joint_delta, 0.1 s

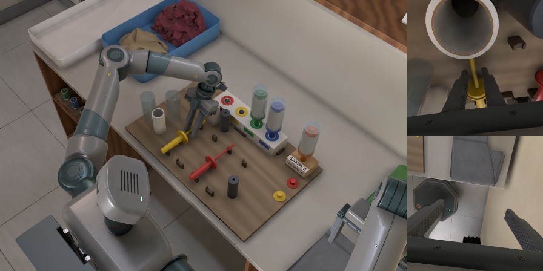R joints 5 133 22 93 -42 109 -162, 379 -468 478, 0 0 -100, 0 -100 0, 128. L joints 102 43 -113 90 -64 94 -138, 554 309 48, -41 0 -91, 0 -100 0, 28. Torso joints 589. Base. Camera -145 -535 1461, 41 45 -80, 74 -67 0

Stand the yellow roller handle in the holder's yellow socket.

L500503501502499498499472 B500500500
